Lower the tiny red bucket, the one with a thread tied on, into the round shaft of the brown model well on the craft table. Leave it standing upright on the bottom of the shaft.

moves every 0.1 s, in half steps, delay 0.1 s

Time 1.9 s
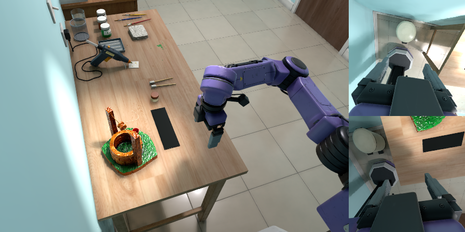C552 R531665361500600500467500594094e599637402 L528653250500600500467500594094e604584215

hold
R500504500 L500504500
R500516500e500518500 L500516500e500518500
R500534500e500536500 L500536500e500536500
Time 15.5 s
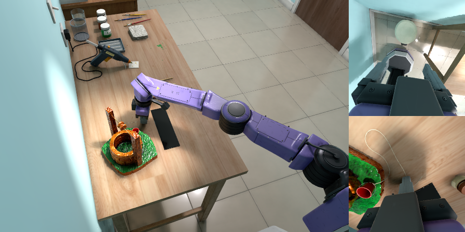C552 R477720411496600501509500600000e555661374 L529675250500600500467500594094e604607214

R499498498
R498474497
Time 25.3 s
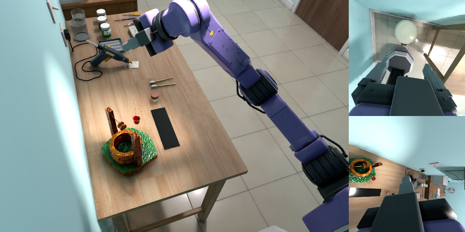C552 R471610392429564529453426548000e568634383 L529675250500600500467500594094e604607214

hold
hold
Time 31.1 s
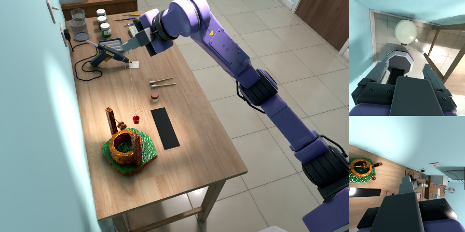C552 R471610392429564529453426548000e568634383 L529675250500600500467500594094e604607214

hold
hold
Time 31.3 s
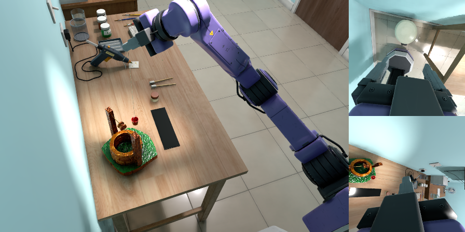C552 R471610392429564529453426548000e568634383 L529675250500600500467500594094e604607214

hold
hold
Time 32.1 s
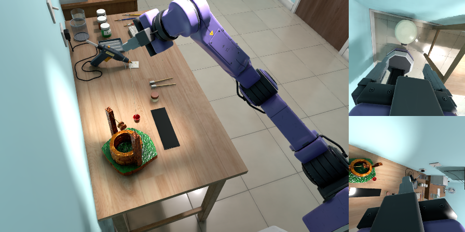C552 R471610392429564529453426548000e568634383 L529675250500600500467500594094e604607214

hold
hold
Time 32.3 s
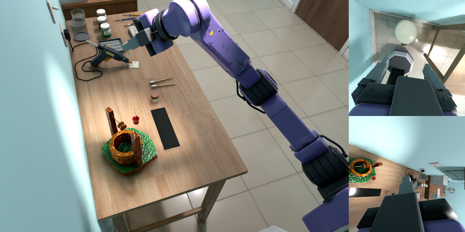C552 R471610392429564529453426548000e568634383 L529675250500600500467500594094e604607214

hold
hold
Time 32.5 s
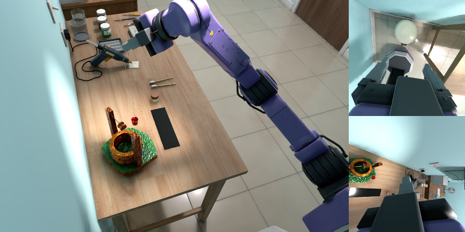C552 R471610392429564529453426548000e568634383 L529675250500600500467500594094e604607214

hold
hold
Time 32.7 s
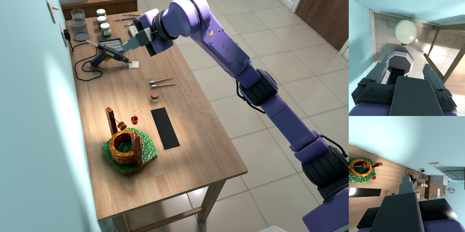C552 R471610392429564529453426548000e568634383 L529675250500600500467500594094e604607214

hold
hold
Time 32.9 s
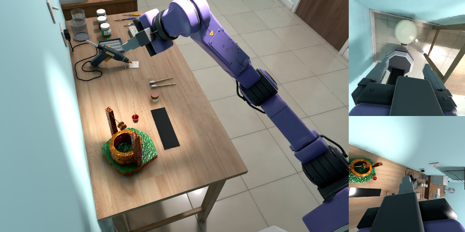C552 R471610392429564529453426548000e568634383 L529675250500600500467500594094e604607214

R503500498
R504500495502500499500
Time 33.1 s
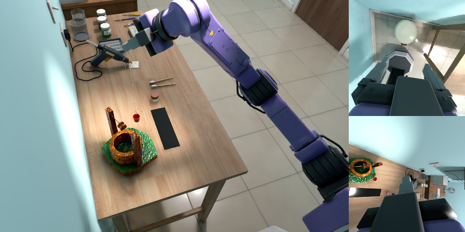C552 R471610392429564529453426548000e568634383 L529675250500600500467500594094e604607214

R504500488
R503500482
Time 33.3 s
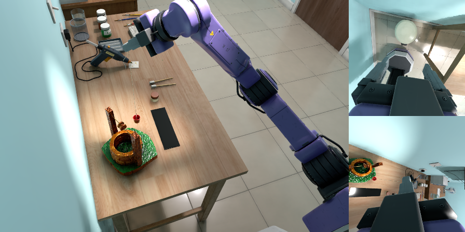C552 R472610392429564530453426548000e569635383 L529675250500600500467500594094e604607214

R503498475
R500498467
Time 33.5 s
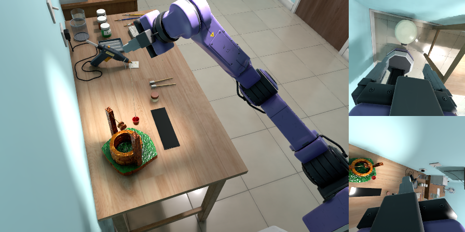C552 R472610390430564530453426548000e569635383 L529675250500600500467500594094e604607214

R499498461
R497500454
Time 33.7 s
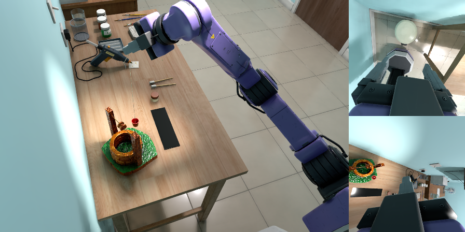C552 R472610388429564530453426548000e568634383 L529675250500600500467500594094e604607214

R494500449
R490500447
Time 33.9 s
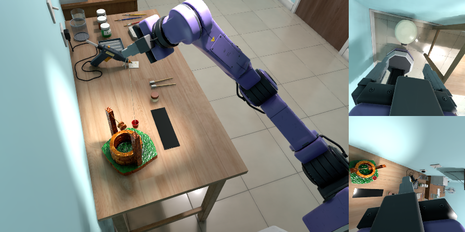C552 R472610384430564530453426548000e568634382 L529675250500600500467500594094e604607214

R487500446
R486500448
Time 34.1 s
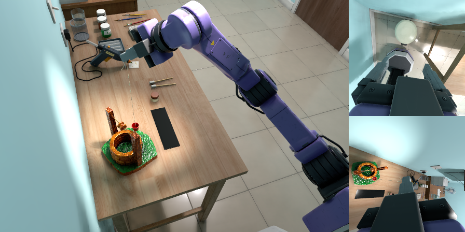C552 R471610380430564530453426548000e567634381 L529675250500600500467500594094e604607214

R485500450
R485500455
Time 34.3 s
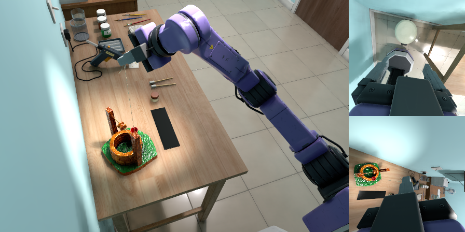C552 R470610376430564530453426548000e566633380 L529675250500600500467500594094e604607214

R487500461
R487500468
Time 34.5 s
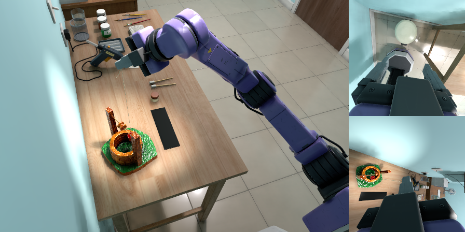C552 R469610373430564530453426548000e565632378 L529675250500600500467500594094e604607214

R488508477
R489520483
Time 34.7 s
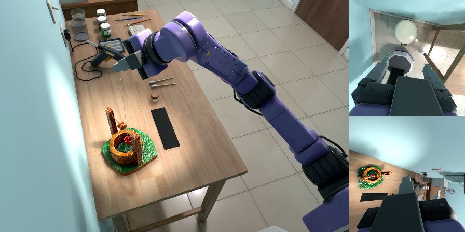C552 R468610371430564530453426548000e564631377 L529675250500600500467500594094e604607214

R494542490
R495566496
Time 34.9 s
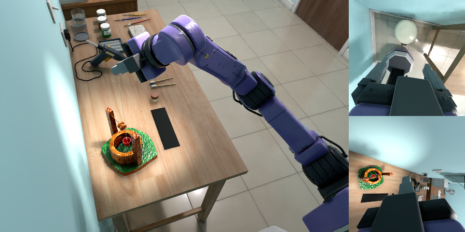C552 R467611369430564530453426548000e564632376 L529675250500600500467500594094e604607214

R499582498
R500588500
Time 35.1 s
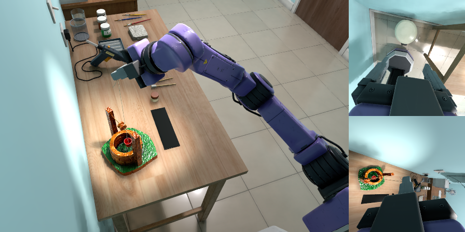C552 R467616369430564530453426548000e564634378 L529675250500600500467500594094e604607214

R501574502
R503558501
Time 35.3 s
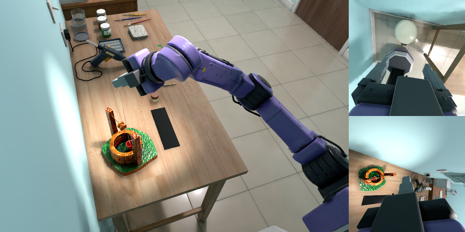C552 R467623369429564530453426548000e565638381 L529675250500600500467500594094e604607214

R502542499
R502534499
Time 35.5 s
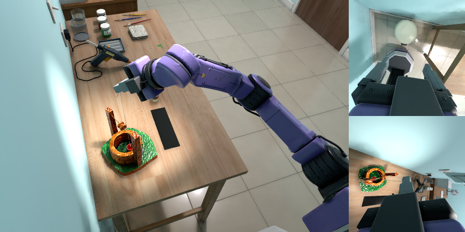C552 R467627369429564530453426548000e566640383 L529675250500600500467500594094e604607214

R500532500
R501534502
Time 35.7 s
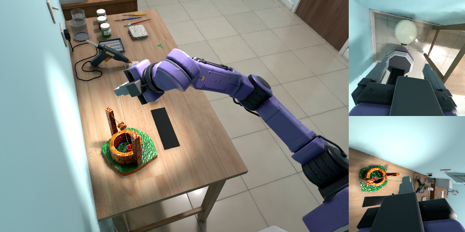C552 R467630369429564530453426548000e567642384 L529675250500600500467500594094e604607214

R515538512
R529542524
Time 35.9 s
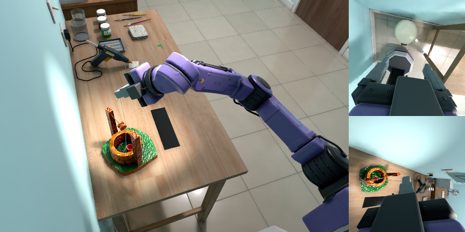C552 R467633369430564530453426548000e567643385 L529675250500600500467500594094e604607214

R548542543
R561540556
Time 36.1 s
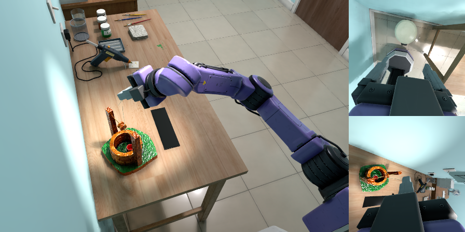C552 R469636371429564530453426548000e569645387 L528675250500600500467500594094e604607214

R568540563
R567538561500500500500
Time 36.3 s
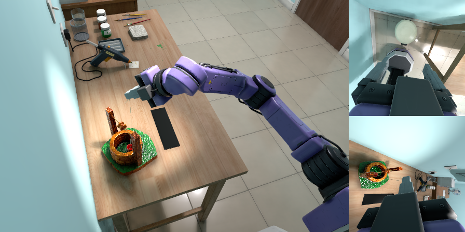C552 R473639375429564530453426548000e574648391 L529675250500600500467500594094e604607214

R558536551
R546530539
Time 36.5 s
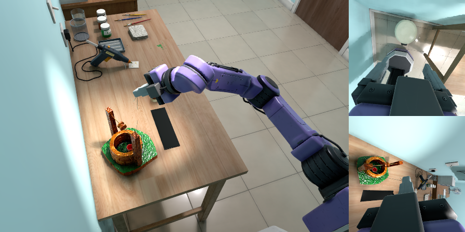C552 R479642380429564530453426548000e579652395 L529675250500600500467500594094e604607214

R529522524
hold
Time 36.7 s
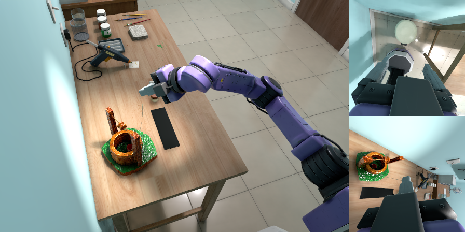C552 R482644383429564530453426548000e583654397 L529675250500600500467500594094e604607214

hold
hold
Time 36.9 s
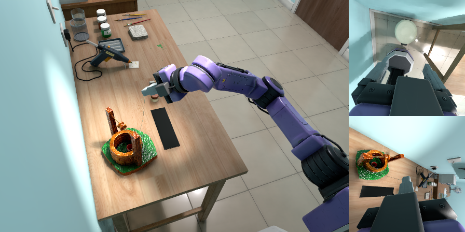C552 R483645384429564530453426548000e585656398 L529675250500600500467500594094e604607214

hold
hold
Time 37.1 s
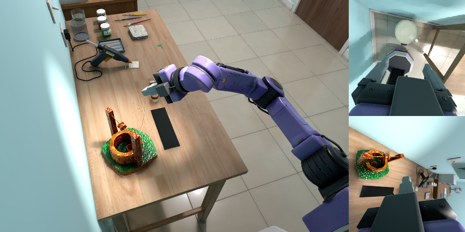C552 R483645384429564530453426548000e586656398 L529675250500600500467500594094e604607214

hold
R500498500500500500540
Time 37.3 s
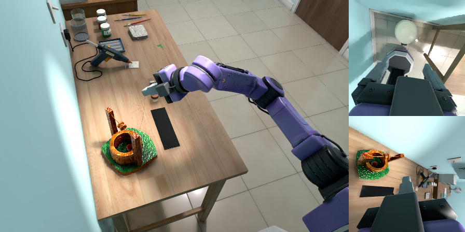C552 R483645384429564530453426548000e586656398 L529675250500600500467500594094e604607214

R500500500500500500540
R500500500500500500540
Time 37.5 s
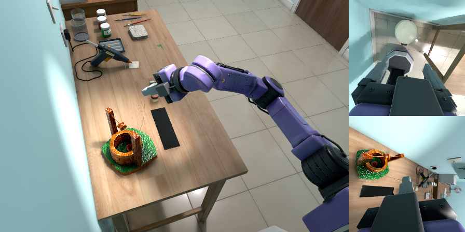C552 R483645384429564530453426548012e586656398 L529675250500600500467500594094e604607214

R500500500500500500518
hold
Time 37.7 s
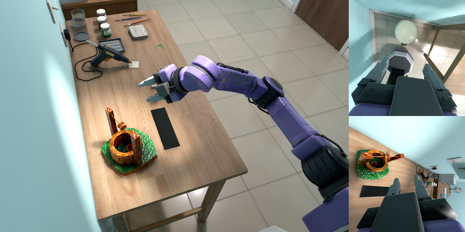C552 R483645384429564530453426548046e586656398 L529675250500600500467500594094e604607214

hold
hold
